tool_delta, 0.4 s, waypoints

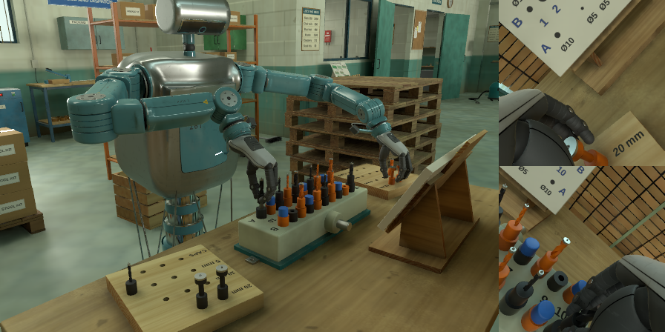R 21 310 828, 0 100 0, 67 0 -74, 10, tips 16 33 124, 23 58 125, 7 58 125. L 446 381 1173, -1 100 0, -67 -1 74, 28, tips 15 -25 124, 24 -69 125, 6 -69 125. Base. Camera 1238, -1 28 96, 100 2 0

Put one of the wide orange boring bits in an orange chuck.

R500499504500500500490t503527489i497484494m499486493 L500500510500500500500t500500500i500500500m500500500 B500500500
